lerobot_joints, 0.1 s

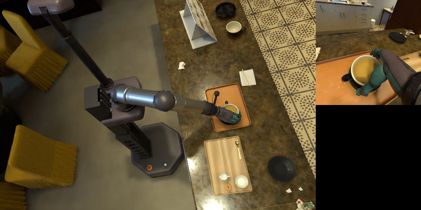R joints 35 64 26 94 19 -21 -3, 658 -114 68, 30 35 -89, 76 -65 0, 96, tips 17 -21 117, 21 115 119, 4 116 120, -13 116 116, -27 110 98. Torso joints 974. Base. Camera 440 -692 1532, -14 44 -89, 97 -13 -21
{"j1.pos": 35.0, "j2.pos": 64.5, "j3.pos": 25.6, "j4.pos": 93.9, "j5.pos": 18.9, "j6.pos": -20.6, "j7.pos": -3.0, "grip.pos": 100, "thumb_x.pos": 17.3, "thumb_y.pos": -21.4, "thumb_z.pos": 117.5, "index_x.pos": 21.2, "index_y.pos": 115.2, "index_z.pos": 118.6, "middle_x.pos": 3.6, "middle_y.pos": 115.5, "middle_z.pos": 119.6, "ring_x.pos": -13.0, "ring_y.pos": 115.9, "ring_z.pos": 116.3, "little_x.pos": -27.5, "little_y.pos": 110.3, "little_z.pos": 98.1, "t1.pos": 973.9, "forward.pos": 0.0, "left.pos": 0.0, "turn_left.pos": 0.0}

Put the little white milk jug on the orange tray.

{"j1.pos": 34.9, "j2.pos": 63.9, "j3.pos": 25.4, "j4.pos": 94.1, "j5.pos": 19.2, "j6.pos": -20.3, "j7.pos": -3.0, "grip.pos": 100, "thumb_x.pos": 17.0, "thumb_y.pos": -21.7, "thumb_z.pos": 117.4, "index_x.pos": 21.3, "index_y.pos": 115.1, "index_z.pos": 118.3, "middle_x.pos": 3.7, "middle_y.pos": 116.0, "middle_z.pos": 119.4, "ring_x.pos": -12.9, "ring_y.pos": 116.1, "ring_z.pos": 116.2, "little_x.pos": -28.2, "little_y.pos": 112.7, "little_z.pos": 96.3, "t1.pos": 973.9, "forward.pos": 0.0, "left.pos": -0.2, "turn_left.pos": 0.0}
